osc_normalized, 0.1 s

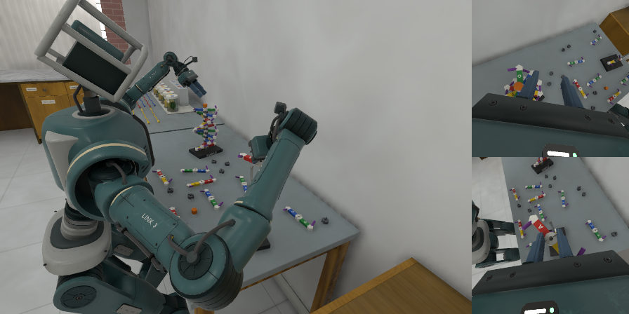R 410 -246 1113, 11 71 -70, 99 -16 0, 24. L 479 413 1132, 55 -46 -70, -64 -77 0, 44. Base. Camera 69 -749 1429, 41 78 -46, 89 -45 4

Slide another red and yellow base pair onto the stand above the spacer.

[0.016, 0.066, -0.012, 0.000, 0.000, 0.028, 0.72, 0.000, 0.000, 0.000, 0.000, 0.000, 0.000, 0.19, 0.000, 0.000, 0.000]
